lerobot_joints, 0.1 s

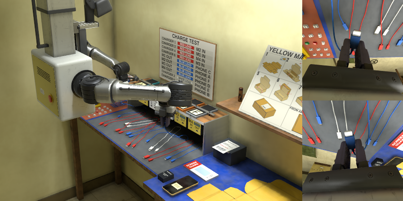R joints 96 54 -115 123 -98 71 37, 423 -246 969, 1 0 -100, 53 -85 0, 15. L joints 89 46 -106 118 -99 75 61, 440 193 963, 0 0 -100, -20 -98 0, 15. Torso joints 376. Camera -680 -1661 1854, 54 75 -39, 81 -58 0
{"right_j1.pos": 96.4, "right_j2.pos": 54.4, "right_j3.pos": -114.6, "right_j4.pos": 122.7, "right_j5.pos": -97.7, "right_j6.pos": 71.4, "right_j7.pos": 36.8, "right_grip.pos": 16, "left_j1.pos": 89.3, "left_j2.pos": 46.4, "left_j3.pos": -106.4, "left_j4.pos": 118.4, "left_j5.pos": -98.6, "left_j6.pos": 75.5, "left_j7.pos": 61.5, "left_grip.pos": 16, "t1.pos": 376.2}

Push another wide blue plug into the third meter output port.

{"right_j1.pos": 93.6, "right_j2.pos": 53.9, "right_j3.pos": -113.1, "right_j4.pos": 118.1, "right_j5.pos": -98.6, "right_j6.pos": 71.2, "right_j7.pos": 55.8, "right_grip.pos": 0, "left_j1.pos": 87.8, "left_j2.pos": 45.5, "left_j3.pos": -106.1, "left_j4.pos": 116.1, "left_j5.pos": -99.3, "left_j6.pos": 74.9, "left_j7.pos": 70.8, "left_grip.pos": 0, "t1.pos": 382.2}
